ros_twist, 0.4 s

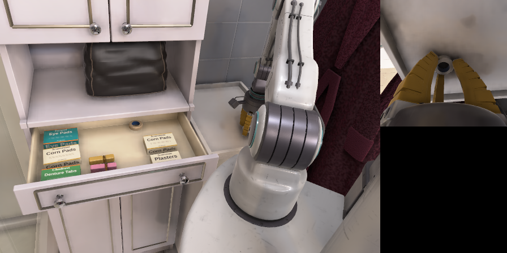R 177 -425 767, 1 -4 -100, 84 -54 3, 36. Camera 64 442 1395, 29 -74 -61, -89 -44 11

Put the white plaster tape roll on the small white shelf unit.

twist: {linear: {x: 0.000, y: 0.001, z: -0.009}, angular: {x: 0.00, y: 0.00, z: 0.00}}
gripper: {position: 0.060}
